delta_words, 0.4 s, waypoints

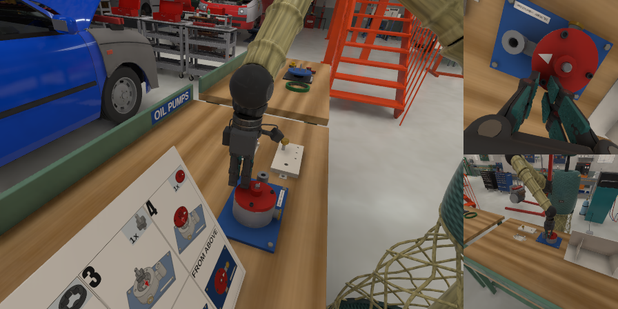R 51 385 483, 0 100 0, -22 0 -97, 16. Base. Camera 477, 4 55 84, 100 -8 0

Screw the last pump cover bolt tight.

R right 1 near 10 ccw 45 close 10 B500500500
